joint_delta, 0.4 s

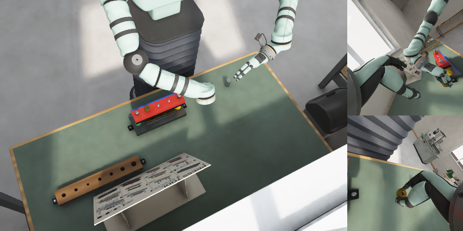R joints 61 19 -74 61 129 -81 -66, 407 12 89, 0 1 -100, -64 77 0, 12, tips 13 21 104, 13 55 105, 6 37 53. L joints 44 61 -54 97 144 -42 -48, 456 126 254, 0 -53 -85, -37 79 -49, 69, tips 13 2 105, 20 -80 105, 5 -81 105. Torso joints 426. Base. Camera 929 -456 1229, -38 23 -89, 44 90 4

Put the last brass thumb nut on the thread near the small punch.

R562497472479640196340488t501515496i502486495m500500500 L501501500501500501501499t500501500i500499500m500500500 B500500500
